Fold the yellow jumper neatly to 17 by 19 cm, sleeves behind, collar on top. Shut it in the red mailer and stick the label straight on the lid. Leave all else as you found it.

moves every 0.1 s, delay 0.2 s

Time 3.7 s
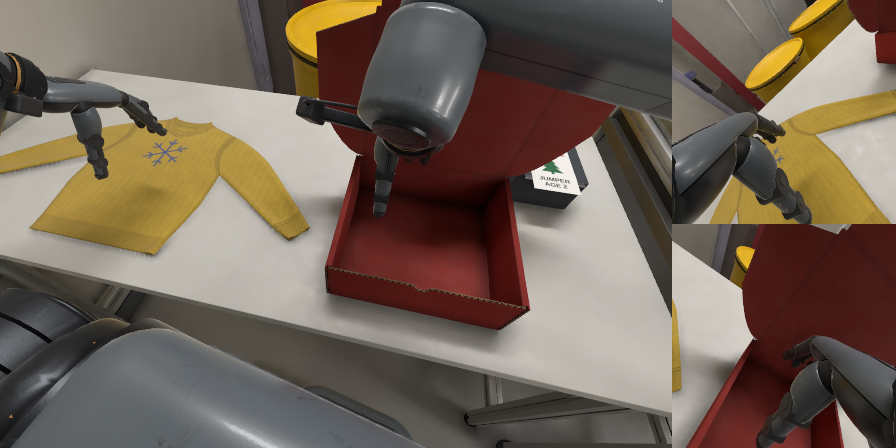C554 R518578329500600499538501592096t517487622i529606624m506607625r482607621e594531279 L413580351500600501461501408096t517513622i529394623m506393625r482393621e385588261 E522554

hold
E509498
E532494
E564488
E597482
E623477
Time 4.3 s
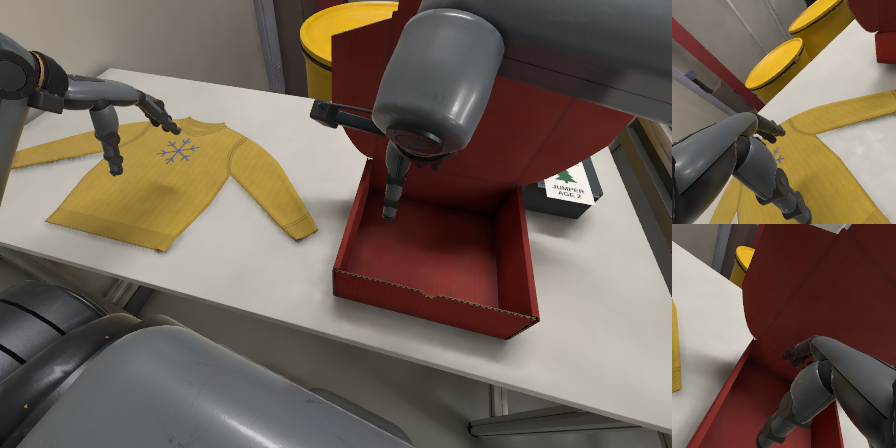C552 R529578326500600499548501588096t517487622i529606624m506607625r482607621e599531268 L426581360500600501452501413096t517513622i529394623m506393625r482393621e388589273 E528553

E637474
E637474
E624477
E598482
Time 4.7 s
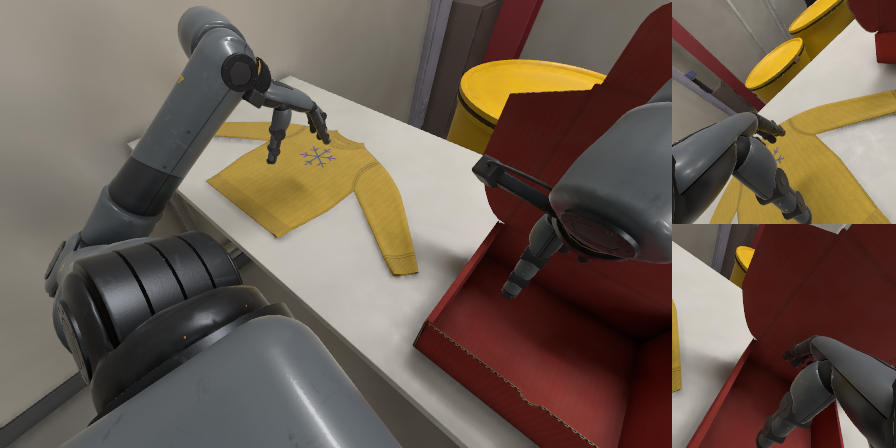C547 R572580294500600499587501550096t517487622i529606624m506607625r482607621e602533209 L502583377501600501413501451096t517513622i529394623m506393625r482393621e425590323 E560547

E563489
hold
hold
hold
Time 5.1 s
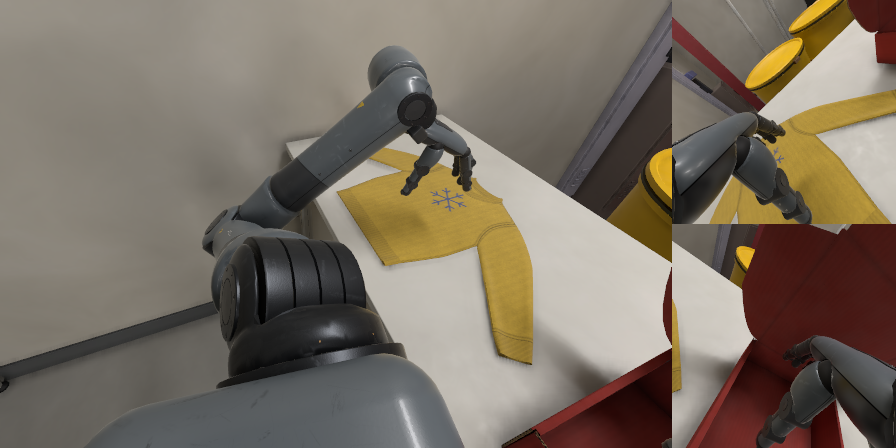C543 R588581265499600500598501518096t517487622i529606624m506607625r482607621e588534174 L550584366501600500402501483096t517513622i529394623m506393625r482393621e459591341 E580543

hold
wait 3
R500498500 L500498500
R500493500e500493500 L500493500e500493500
R500487500e500487500 L500487500e500487499
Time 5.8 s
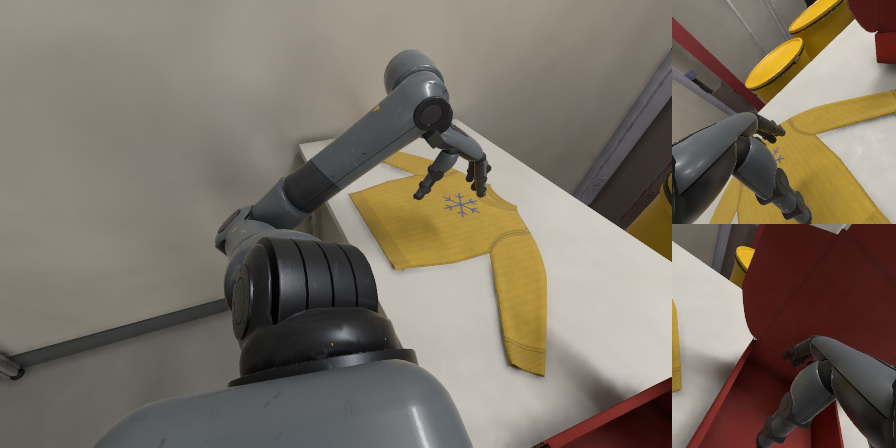C543 R589581264499600500599501516096t517487622i529606624m506607625r482607621e587534173 L552584365501600500401501484096t517513622i529394623m506393625r482393621e461591342 E580543

R500482500e500482500 L500482499e499482499
R499479499e500479500 L500478499e500479501
R500474499e499476500 L500474500e501477502
R500474500e500477500 L500475500e501477502
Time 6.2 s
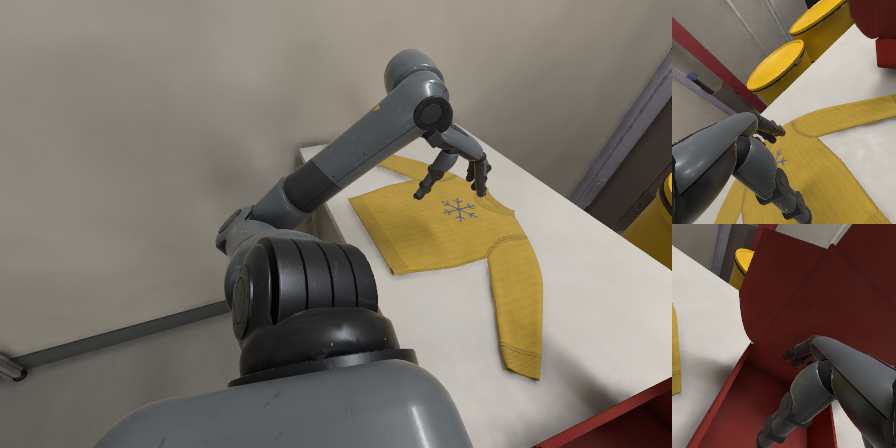C543 R589581264499600500599501516096t517487622i529606624m506607625r482607621e587533173 L552583365501600500401501484096t517513622i529394623m506393625r482393621e461590342 E580543

R500477500e500479500 L499478500e500479501
R500481500e500481500 L499481500e500481500
R500481500e500481500 L500480500e501481500
R500480500e500480500 L500479500e501479500
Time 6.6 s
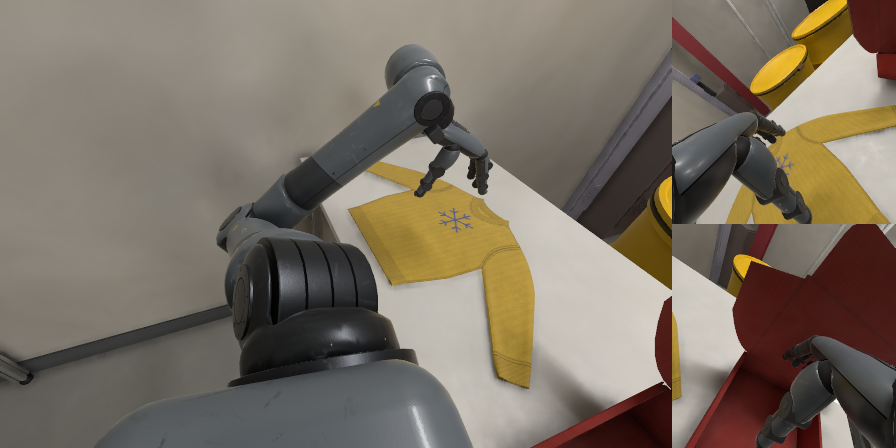C543 R589579264500600500599501516096t517487622i529606624m506607625r482607621e587532173 L552582365501600500401501484096t517513622i529394623m506393625r482393621e461590342 E580543

R500480500e500479500 L500480500e499479499
R500480500e500479500 L500480500e499479499
R500479500e500479500 L500479499e500479500
R500478500e500479500 L500478500e501479501
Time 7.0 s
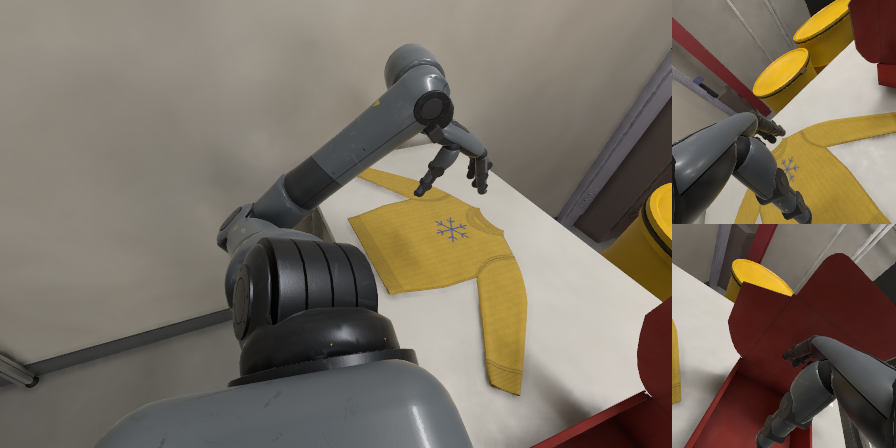C543 R589580264499600500599501516096t517487622i529606624m506607625r482607621e587532173 L552582366501600500401501484096t517513622i529394623m506393625r482393621e461590342 E580543

R500480499e500480500 L500480500e500480500
R500481499e500480500 L500480500e500480499
R500478500e500478500 L500478499e500478500
R500477500e500478500 L500477499e500478500
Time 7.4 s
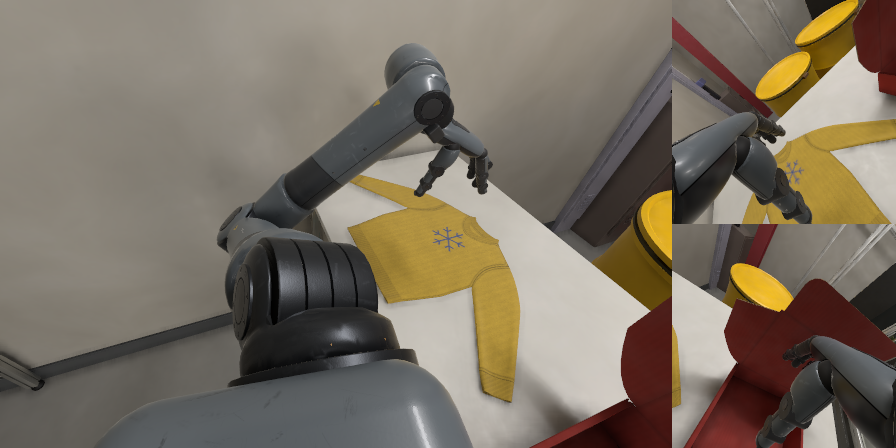C543 R589580264499600500599501516096t517487622i529606624m506607625r482607621e587532173 L552582365501600500401501484096t517513622i529394623m506393625r482393621e462590342 E580543

R500478500e500479500 L500479500e500478500
R500479500e500479500 L500479500e500479500
R500480500e500479500 L500480500e499479500
R500484500e500481500 L500483500e498481498
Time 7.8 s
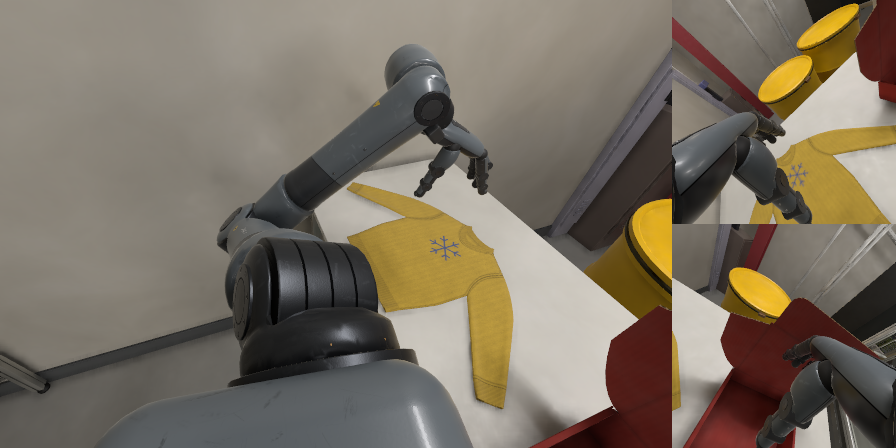C543 R589580264499600500599501516096t517487622i529606623m506607625r482607621e587532173 L552582365501600500401501484096t517513622i529394623m506393625r482393621e462590342 E580543

R500489500e501485500 L500489500e498485497
R500495500 L500495500
hold
L500499500
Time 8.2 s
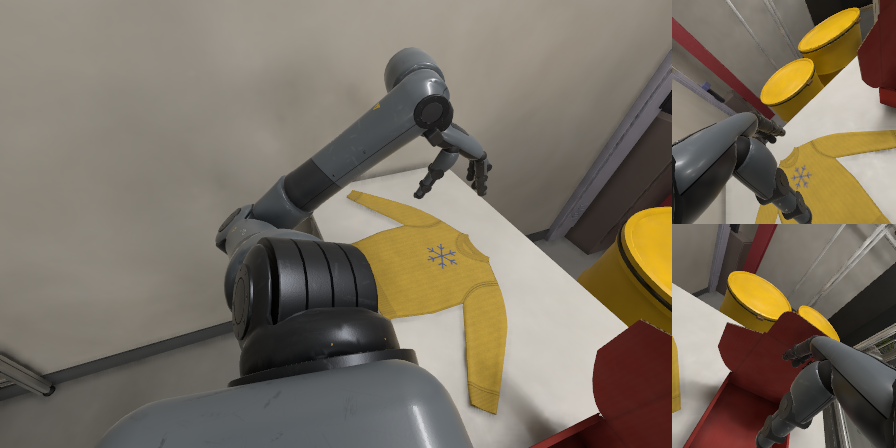C543 R589582264499600500599501516096t517487622i529606624m506607625r482607621e587534173 L552584365501600500401501484096t517513622i529394623m506393625r482393621e461592341 E580543

R500498500
hold
hold
E492500
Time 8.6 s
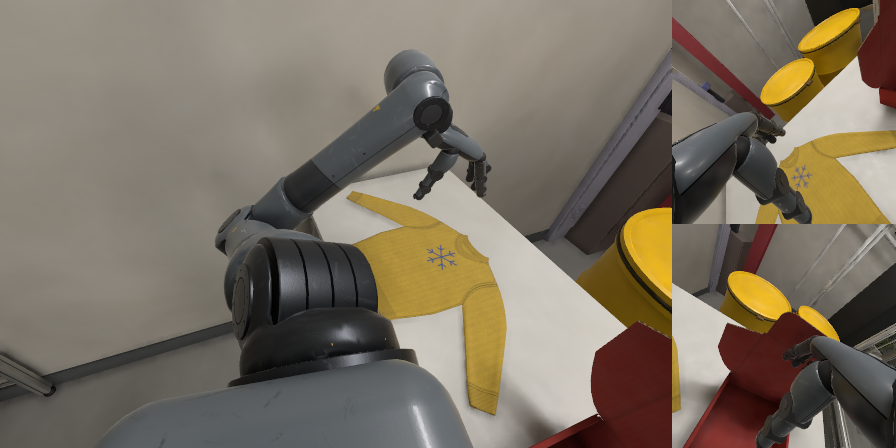C543 R589581264499600500599501516096t517487622i529606624m506607625r482607621e587534173 L552584365501600500401501484096t517513622i529394623m506393625r482393621e461591341 E580543

E474502
E447504
E418507
E391510
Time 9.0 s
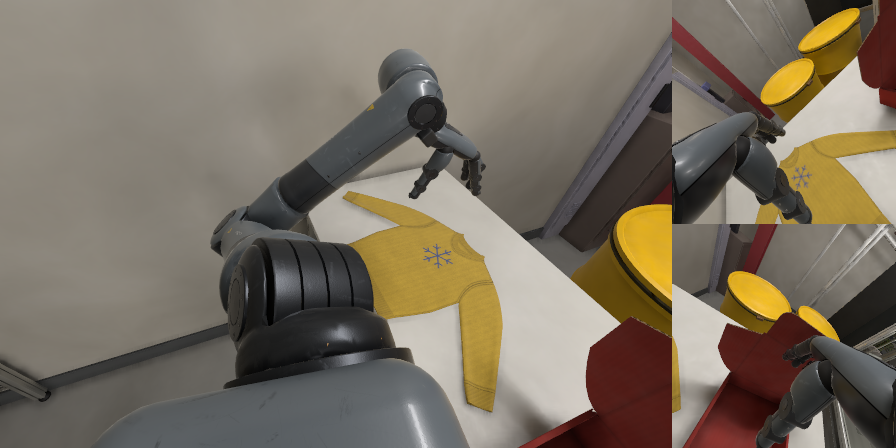C543 R587581269499600500598501522096t517487622i529606623m506607625r482607621e590534178 L544584368501600500402501478096t517513622i529394623m506393625r482393621e455591339 E577543

E368512
E349514
E336515
E330515
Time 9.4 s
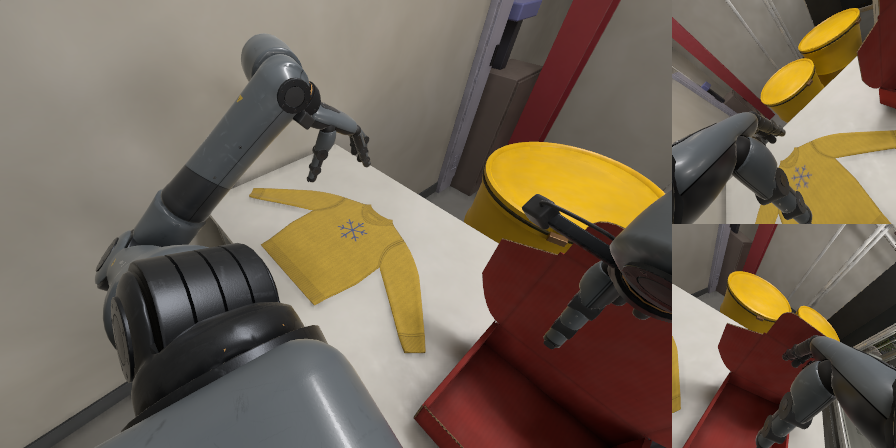C546 R560580306500600499577501564096t517487622i529606623m506607625r482607621e604533227 L477583375501600501423501437096t517513622i529394623m506393625r482393621e411591309 E550546

E332515
R500500499 E339514
E353513
E372511
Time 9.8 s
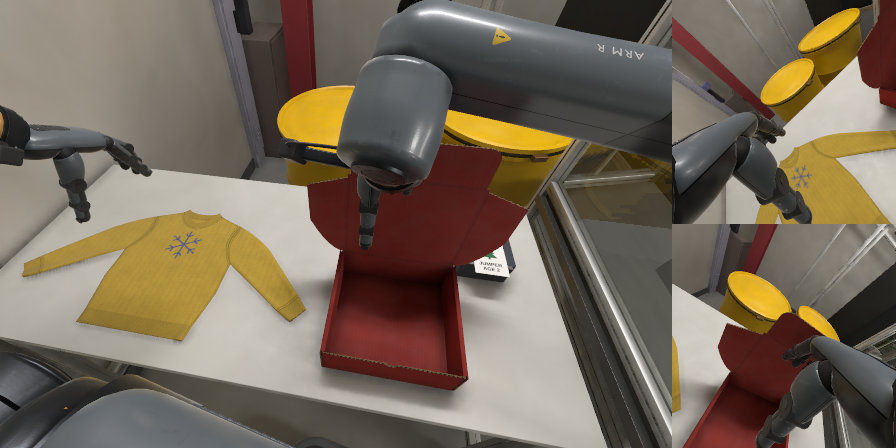C549 R495579330500600499516501599096t517487622i529606623m506607625r482607621e581532300 L387582327500600501484501401096t517513622i529394623m506393625r482393621e382590233 E509549

E397509
E426507
E457504
hold
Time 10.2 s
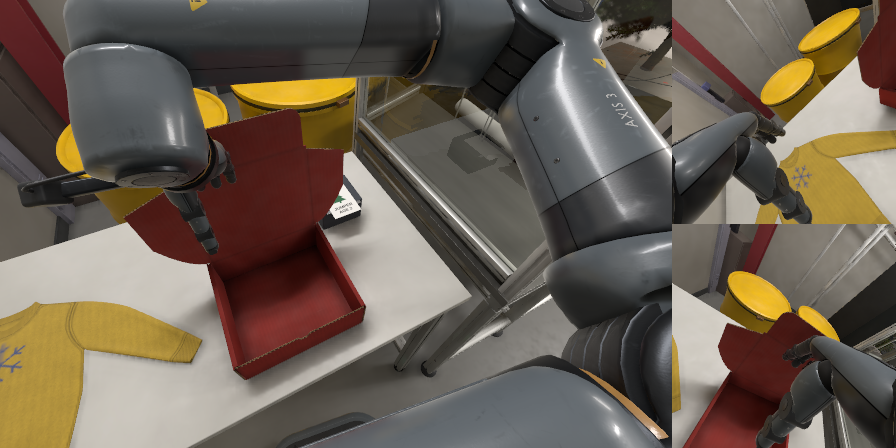C552 R446579316501600500462501593096t517487622i529606624m506607625r482607621e535531334 L355581258500600501537501407096t517513622i529394623m506393625r482393621e398589174 E478552

hold
hold
hold
hold
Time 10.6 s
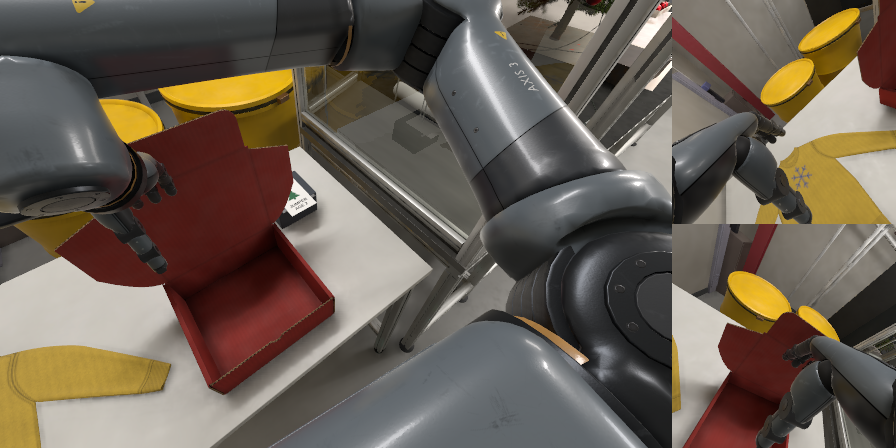C552 R437578310501600500453501588096t517487622i529606623m506607625r482607621e524531337 L353581242499600501547501412096t517513622i529394623m506393625r482393621e405589164 E471553

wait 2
B494500500
B484500500
B473500500
B462500500
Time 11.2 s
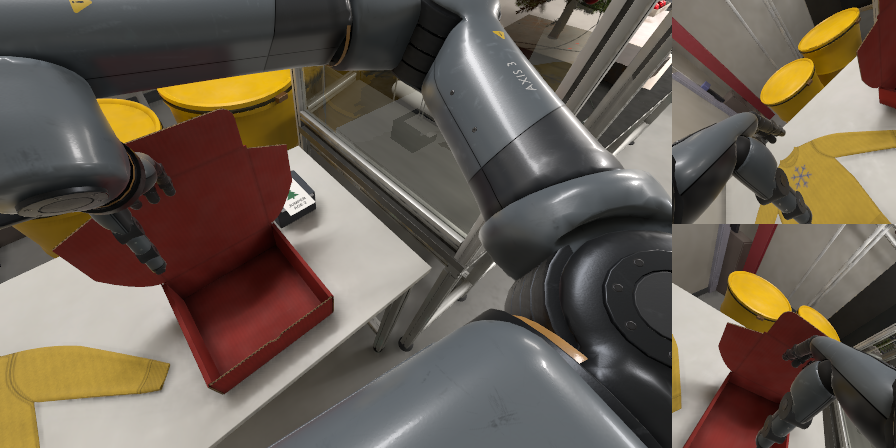C553 R437579310501600499453501588096t517487622i529606623m506607625r482607621e525531336 L353581242500600500547500412096t517513622i529394623m506393625r482393621e406588162 E471553

B452500501
B445500501
B440500501
B435500500
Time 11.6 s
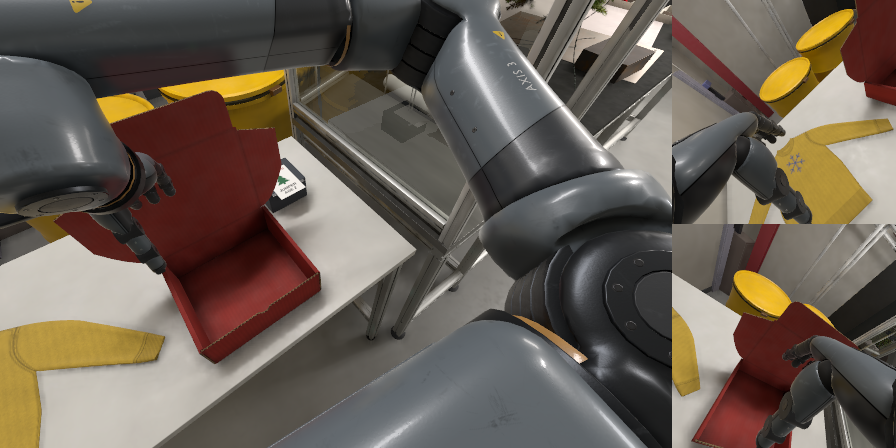C552 R437578310501600500453501588096t517487622i529606623m506607625r482607621e524531337 L353581242500600501547501412096t517513622i529394623m506393625r482393621e405588164 E471553

B433500500
B433500500
B436500501
B440500501
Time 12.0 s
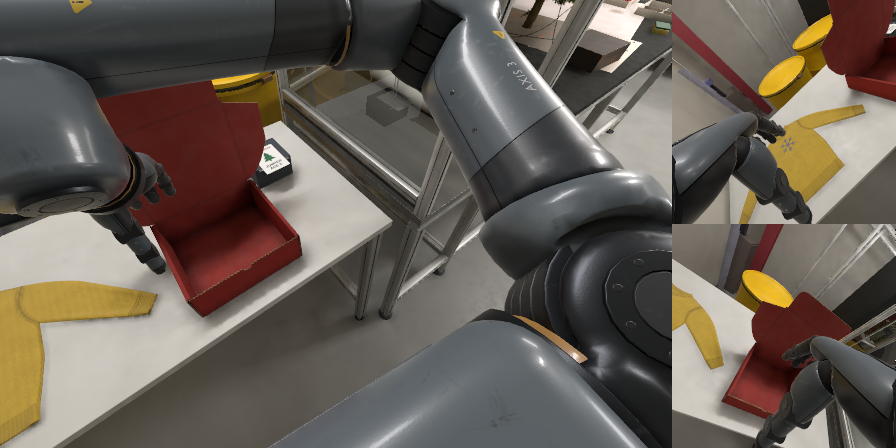C552 R437578310501600500453501588096t517487622i529606623m506607625r482607621e524531338 L353581243499600501547501412096t517513622i529394623m506393625r482393621e405589164 E471553

B446500500
B454500500
B464500500
B475500500
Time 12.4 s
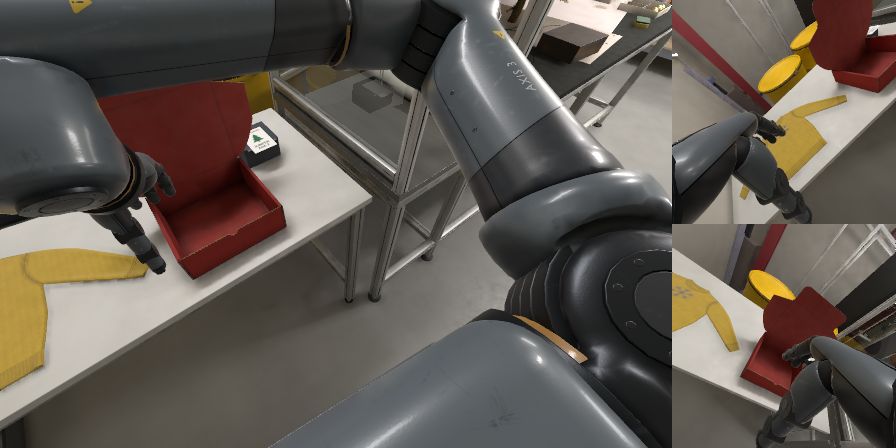C552 R437578310500600500453500588096t517487622i529606623m506607625r482607621e523531338 L353581243499600501547501412096t517513622i529394623m506393625r482393621e405589165 E471553

B486500500
B495500502
B500500508
B501500518
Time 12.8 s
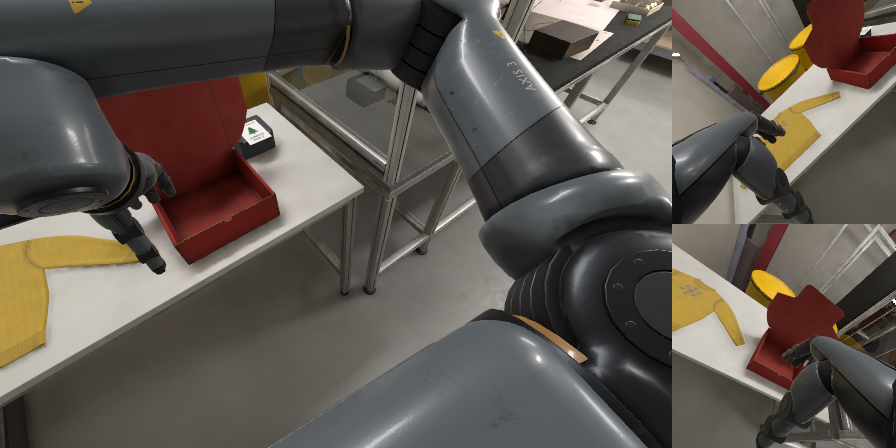C552 R437578310500600500453500588096t517487622i529606623m506607625r482607621e523531338 L353581243499600501547501412096t517513622i529394623m506393625r482393621e405589165 E471553

B500500529
R500499497 L500500497 B500500539
L500500496 B500500548
R499500499 B500500556
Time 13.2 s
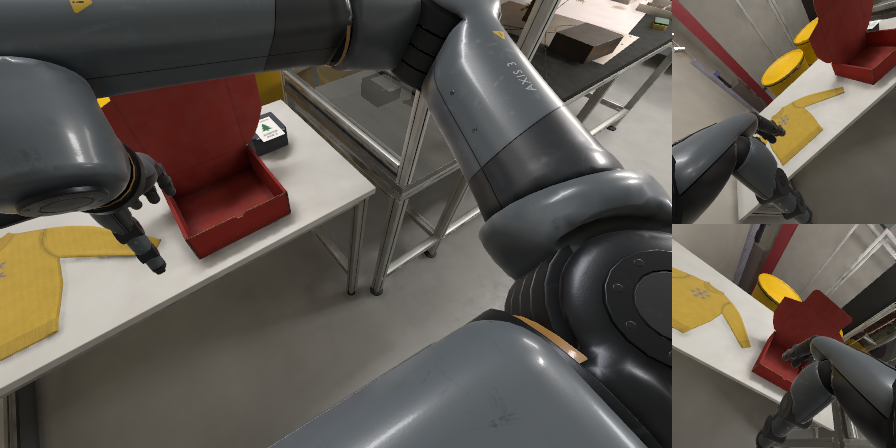C553 R437578310500600499453501588096t517487622i529606623m506607625r482607621e524531337 L353581242499600501547501412096t517513622i529394623m506393625r482393621e405588164 E471553

L500500500 B500500562
B500500568
R500499499 B500500574
L500500498 B500500578
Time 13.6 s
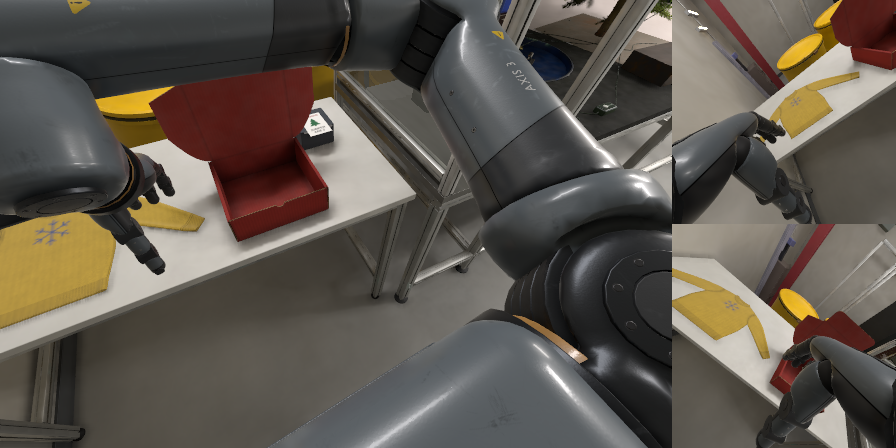C553 R437578310501600499453501588096t517487622i529606623m506607625r482607621e524531337 L353581242500600501547501412096t517513622i529394623m506393625r482393621e405589163 E471553

B500500581
B500500582
R500500500 B500500582
B500500582
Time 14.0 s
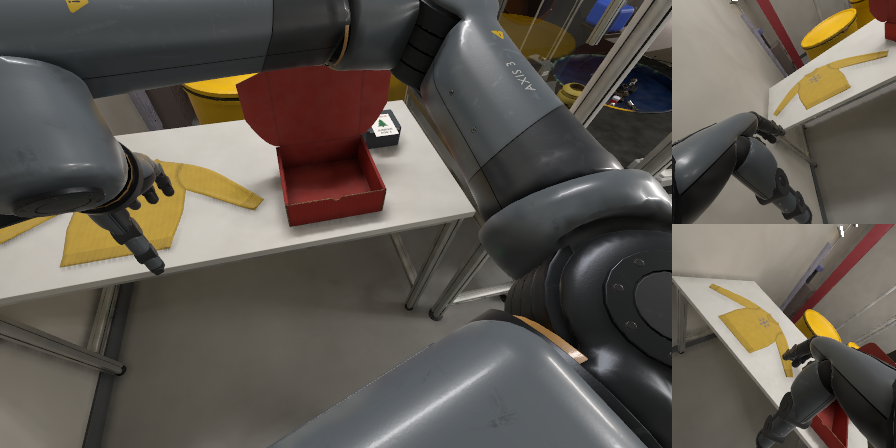C552 R437578310501600500453501588096t517487622i529606623m506607625r482607621e524531337 L353581242500600501547501412096t517513622i529394623m506393625r482393621e406589164 E471553

B500500579
B500500576
B500500570
B500500564
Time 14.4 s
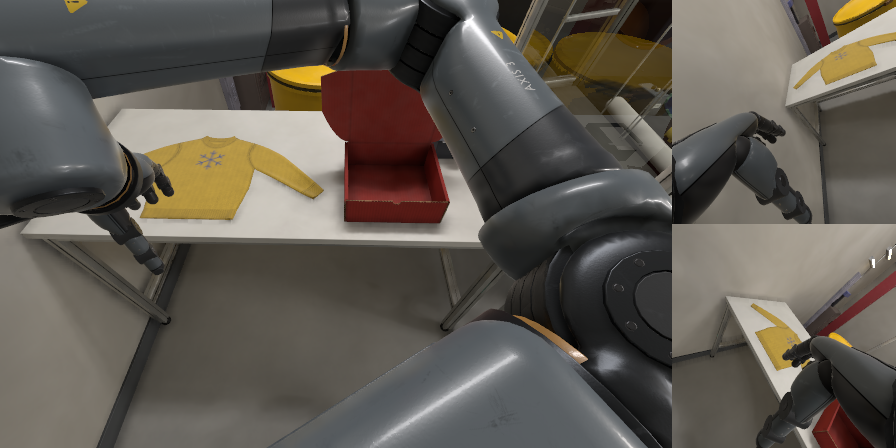C552 R437578310501600500453501588096t517487622i529606623m506607625r482607621e523531337 L353581242500600501547501412096t517513622i529394623m506393625r482393621e406589164 E471553

L501499501 B500500557
R501500501 B500500549
B500500540
R501500501 L501500501 B500500531
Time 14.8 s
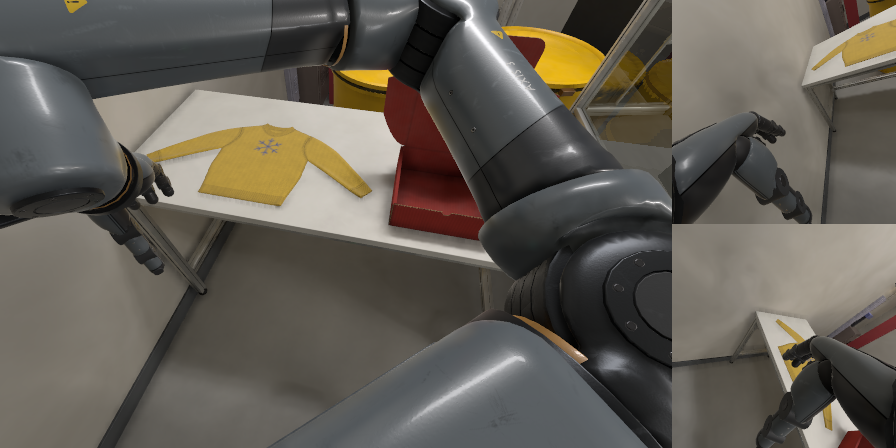C552 R437578310501600500453501588096t517487622i529606623m506607625r482607621e523531337 L353581242500600501547501412096t517513622i529394623m506393625r482393621e405589164 E471553

B500500521
R502500501 B500500512
L501499502
hold
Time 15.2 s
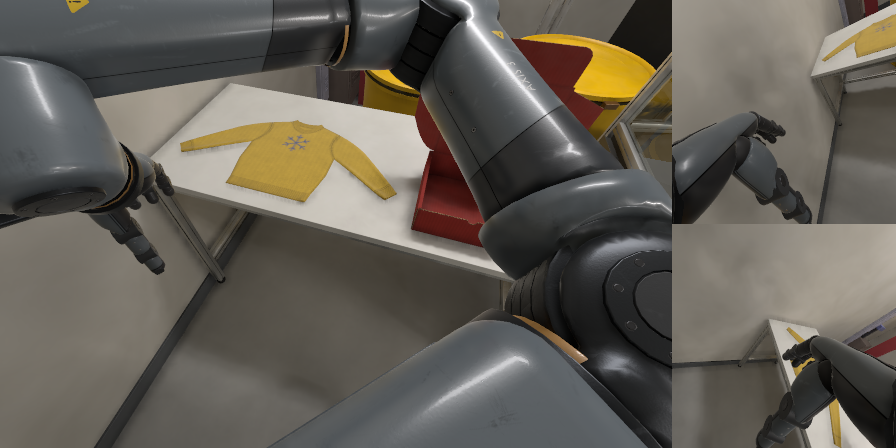C552 R437578310501600500453501588096t517487622i529606623m506607625r482607621e524531338 L353581242500600501547501412096t517513622i529394623m506393625r482393621e405589164 E471553

L500500501
hold
hold
hold
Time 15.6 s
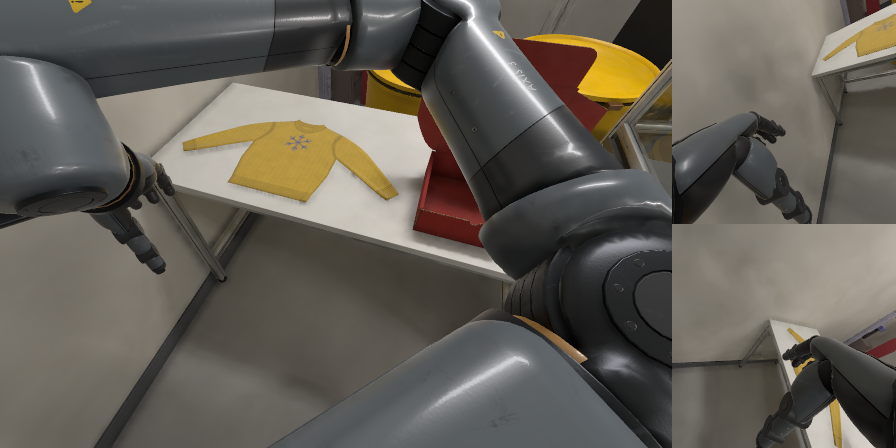C552 R437578310501600500453501588096t517487622i529606623m506607625r482607621e524531337 L353581242499600501547501412096t517513622i529394623m506393625r482393621e405589164 E471553

hold
R501501499498500500500
R501503496495500501500
R502505494492501501500e506503502
R503507491489501502500e509501502
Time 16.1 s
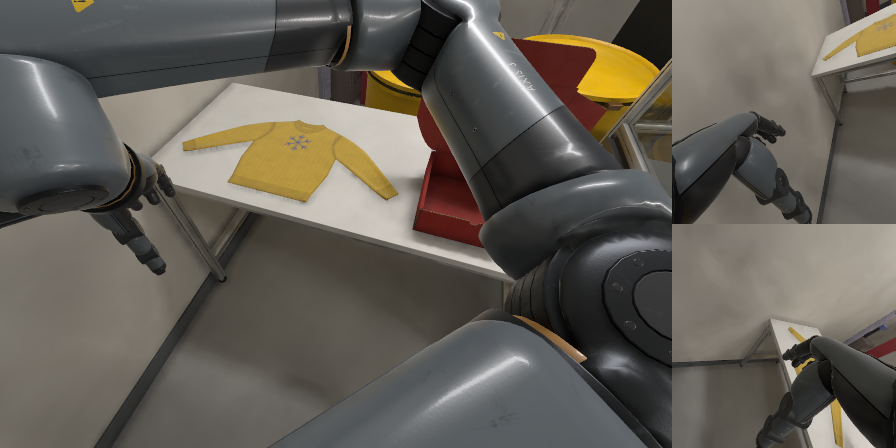C552 R437579309500600496453503588096t517487622i529606623m506607625r482607621e524532338 L353581242499600501547501412096t517513622i529394623m506393625r482393621e405589164 E471553

R503507488485502503500e511504503
R504507485481502503500e513509504
R504505483478504504500e516509504
R504503480474506505500e518508503
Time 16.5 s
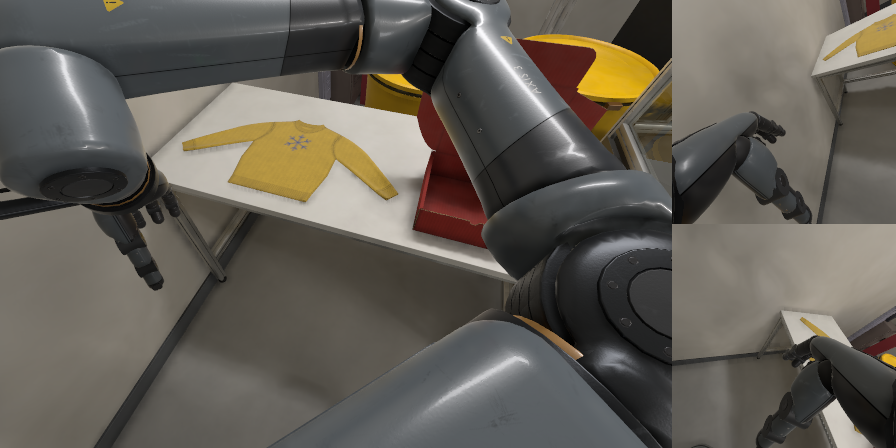C552 R439582303496597475455520587096t517487622i529606623m506607625r482607621e529534339 L353581242500600501547501412096t517513622i529394623m506393625r482393621e405589164 E471553

R503498479471508505500e522509504
R501493479468510506500e522512503
R499487481465512507500e527513503
R497480486462516508500e528513501
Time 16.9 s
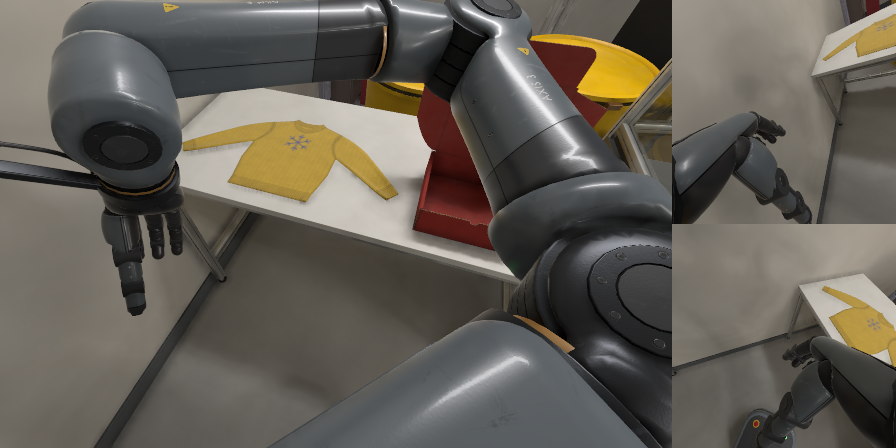C552 R439581293484578439461551577096t517487622i529606623m506607625r482607621e537538340 L353581242500600501547501412096t517513622i529394623m506393625r482393621e405589164 E471553

R494472493459520508500e531512500
R492466504457523508500e532512498
R490462518455527508500e534513496
R489460534454531507500e534514494
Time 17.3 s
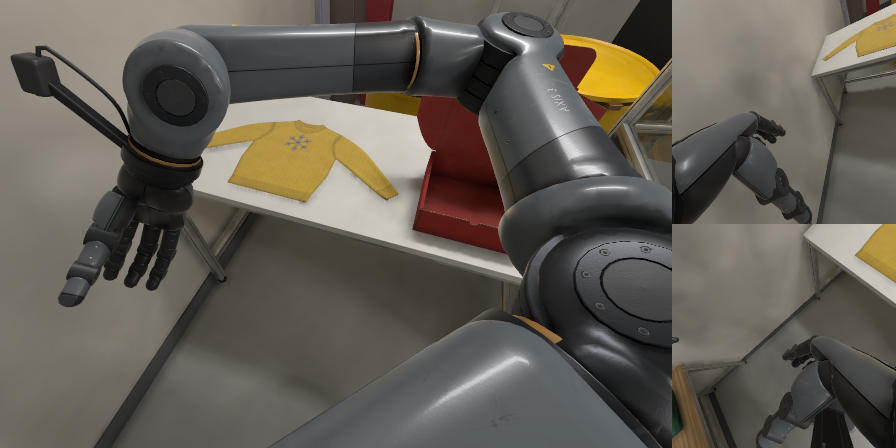C552 R435568289456530416471584545096t517487622i529606623m506607625r482607621e550543340 L353581242500600501547501412096t517513622i529394623m506393625r482393621e405589164 E471553

R490463551453534506500e535512493
R494470570452538506500e536510490
R501480587452541505500e536508488
R512494601452544503500e535507486
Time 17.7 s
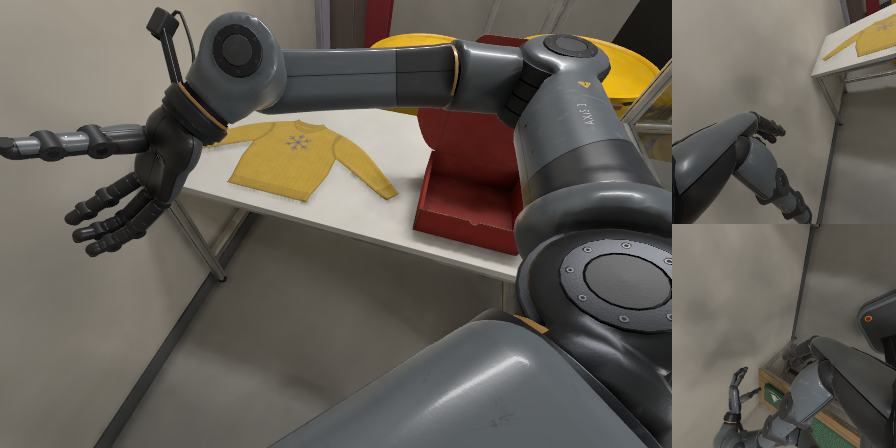C553 R430550311419474448472596495096t517487622i529606623m506607625r482607621e564547337 L353581242500600501547501412096t517513622i529394623m506393625r482393621e405589164 E471553

R525509610452546502500e534505485
R537521611454547502500e531503484
R546529607456546501500
R550530596459543502500
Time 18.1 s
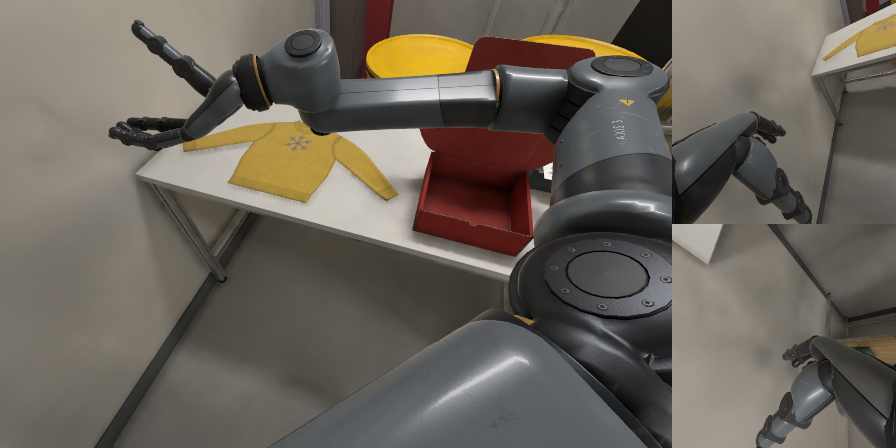C552 R439552359413463532452577457096t517487622i529606623m506607625r482607621e578549331 L353581242500600501547501412096t517513622i529394623m506393625r482393621e405589164 E471553

R550528584461539504500e510502493
R548526571463534506500e507505496
R546527558464531506500e504504497
R545529547465530507500e502504499
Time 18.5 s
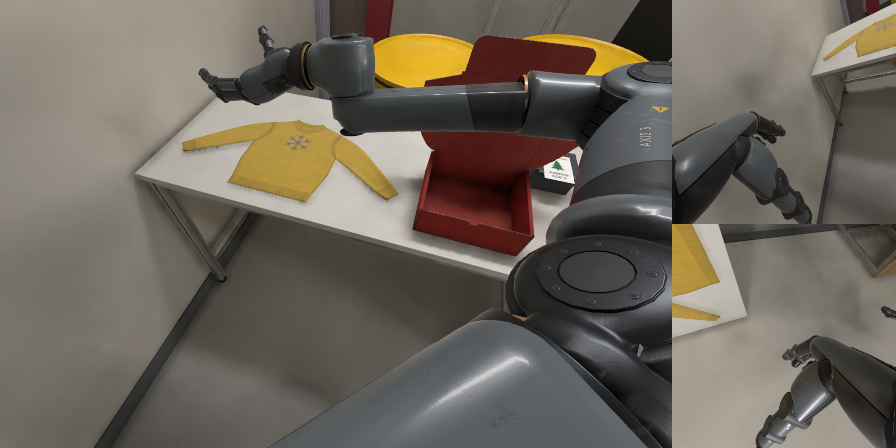C552 R462565397449496586423547456096t517487622i529606623m506607625r482607621e583549327 L353581242499600501547501412096t517513622i529394623m506393625r482393621e405589164 E471553

R543533536466528506500e501503500
R540534525466525506500e501505499
R537535515466522506500e501503500
R533534506467520506500e501501500
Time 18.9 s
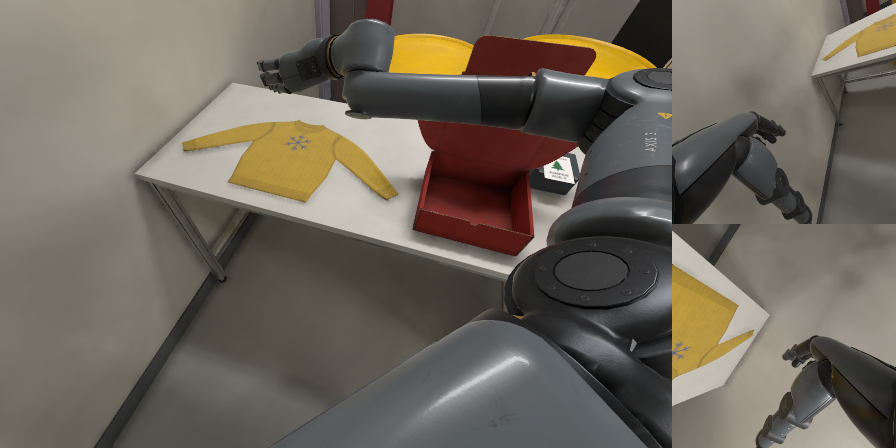C553 R482581413485540590405520475096t517487622i529606623m506607625r482607621e584551327 L353581242500600501547501412096t517513622i529394623m506393625r482393621e405589164 E471553

R529531499469518505500e501501500
R526527494470517505500e502504498
R525523491471516505500
R523520488472515505500
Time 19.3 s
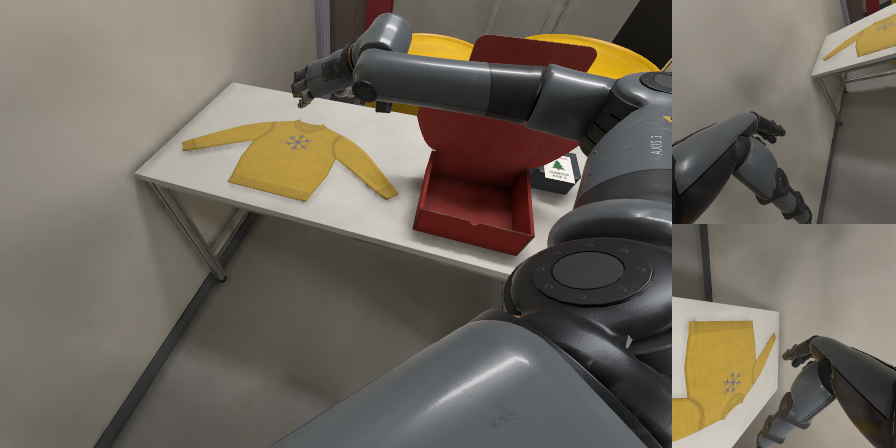C553 R495596413502577564400505497096t517487622i529606623m506607625r482607621e585551326 L353581242499600501547501412096t517513622i529394623m506393625r482393621e405589164 E471553

R521515488474515505500
R518510488477514505500
R516507488479512505500
R514505488482510504500e504501497
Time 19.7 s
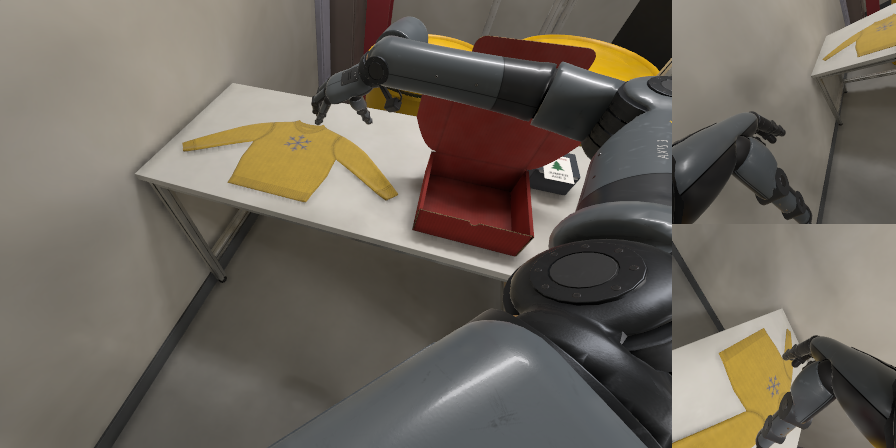C553 R504603406505595530402500518096t517487622i529606623m506607625r482607621e587551325 L353581242500600501547501412096t517513622i529394623m506393625r482393621e405589164 E471553

R511502490484508504500e502504498
R508501492487507503500e503500498
R505500494491505502500e501498499
R503500496494503502500
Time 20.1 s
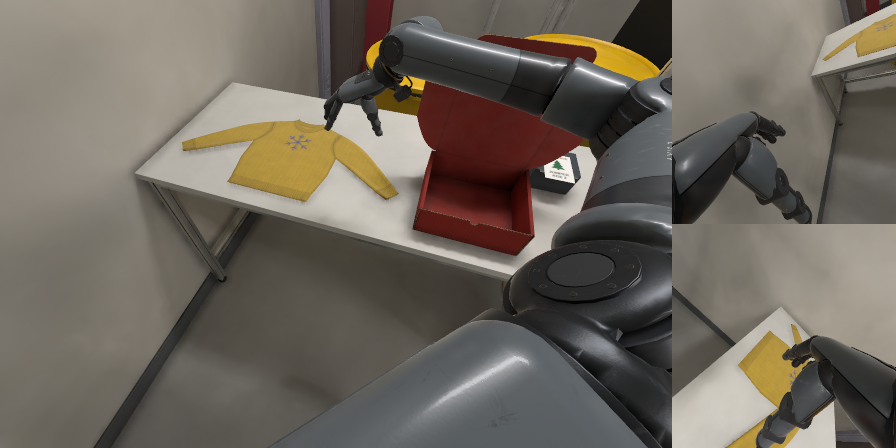C552 R509605401501600506405500531096t517487622i529606623m506607625r482607621e588551324 L353581242499600501547501412096t517513622i529394623m506393625r482393621e405589164 E471553

R502499498497502501500
R501500499499501500500
hold
hold
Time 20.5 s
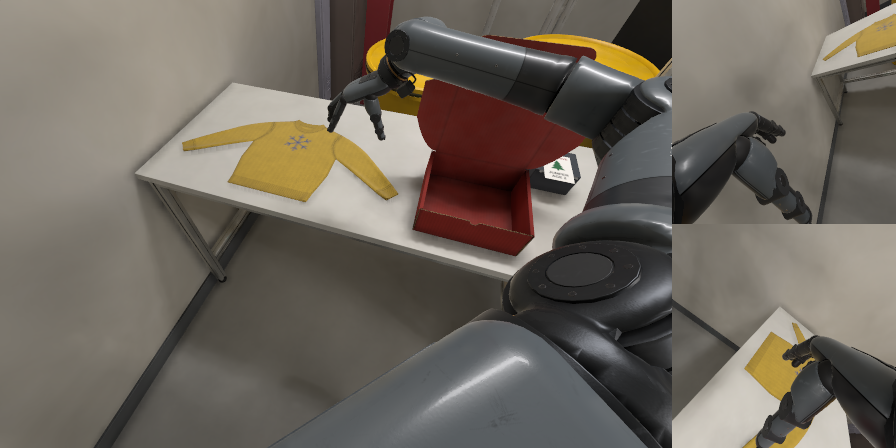C552 R510605399500600500406500534096t517487622i529606623m506607625r482607621e588550324 L353581242499600501547501412096t517513622i529394623m506393625r482393621e405589164 E471553

hold
L500501501
L501503503500499498500
L501506506501499496500
L502509510502498495500e499508508
L504514515502497493500e498512512
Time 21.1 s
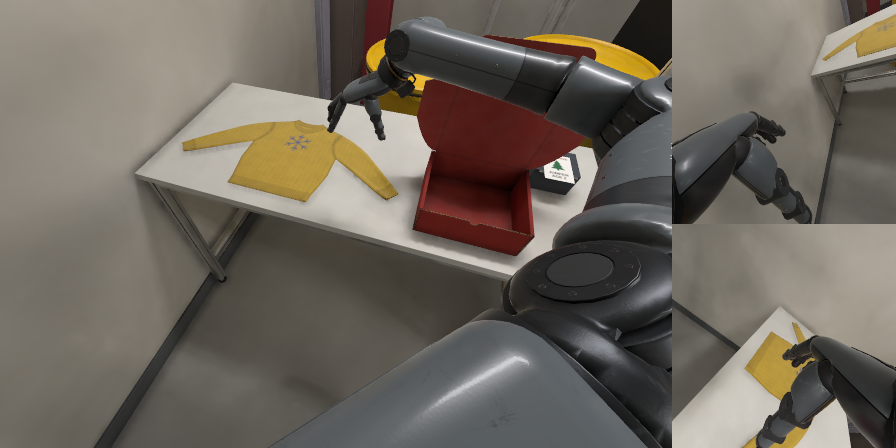C552 R510605399500600500406500534096t517487622i529606623m506607625r482607621e588551324 L353582244502600501548500412096t517513622i529394623m506393625r482393621e405589164 E471553

L505517520502497491500e497512514
L507520524502496489500e496512516
L510522529502496488500e496514519
L514525535502496486500e496516523
